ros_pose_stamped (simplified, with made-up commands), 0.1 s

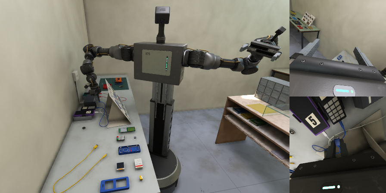R 224 -478 126, -3 15 -99, -96 -28 -1, 15. L 350 519 612, 91 -41 -11, -38 -90 20, 110. Base. Camera 1130 327 696, -84 -34 -41, -39 92 2
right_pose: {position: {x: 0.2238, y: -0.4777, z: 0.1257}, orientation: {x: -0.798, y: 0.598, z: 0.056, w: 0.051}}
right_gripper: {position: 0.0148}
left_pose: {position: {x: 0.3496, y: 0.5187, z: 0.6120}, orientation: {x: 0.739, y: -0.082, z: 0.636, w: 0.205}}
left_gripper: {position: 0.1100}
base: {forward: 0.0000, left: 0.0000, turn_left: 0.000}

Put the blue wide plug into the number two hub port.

right_pose: {position: {x: 0.1767, y: -0.5021, z: 0.1116}, orientation: {x: -0.824, y: 0.563, z: 0.051, w: 0.041}}
right_gripper: {position: 0.0004}
left_pose: {position: {x: 0.3497, y: 0.5188, z: 0.6118}, orientation: {x: 0.739, y: -0.081, z: 0.636, w: 0.205}}
